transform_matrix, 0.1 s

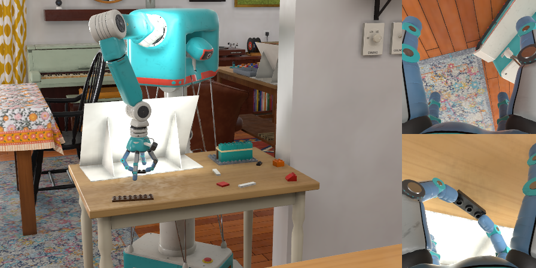R 137 -523 774, -1 0 -100, -93 -35 1, 39, tips 0 -26 111, 83 0 118, 0 26 111, -87 0 116. L -131 349 475, 7 -3 -100, 97 -22 8, 126, tips 0 73 123, 73 0 123, 0 -73 123, -73 0 123. Base. Camera 1118 -2085 1339, -42 88 -23, 90 43 0
right matrix: 0.355 -0.935 -0.008 0.137 -0.935 -0.355 -0.002 -0.523 -0.001 0.008 -1.000 0.774; gripper: 0.039; thumb: 0.000 -0.026 0.111; index: 0.083 0.000 0.118; middle: 0.000 0.026 0.111; ring: -0.087 0.000 0.116
left matrix: 0.223 0.972 0.071 -0.131 0.975 -0.221 -0.031 0.349 -0.014 0.076 -0.997 0.475; gripper: 0.126; thumb: 0.000 0.073 0.123; index: 0.073 0.000 0.123; middle: 0.000 -0.073 0.123; ring: -0.073 0.000 0.123
base: 0.000 0.000 0.000

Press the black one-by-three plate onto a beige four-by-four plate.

right matrix: 0.355 -0.935 -0.008 0.140 -0.935 -0.355 -0.001 -0.524 -0.001 0.008 -1.000 0.775; gripper: 0.024; thumb: 0.000 -0.022 0.109; index: 0.081 0.000 0.120; middle: 0.000 0.020 0.108; ring: -0.088 0.000 0.116
left matrix: 0.223 0.972 0.069 -0.131 0.975 -0.221 -0.031 0.349 -0.015 0.074 -0.997 0.475
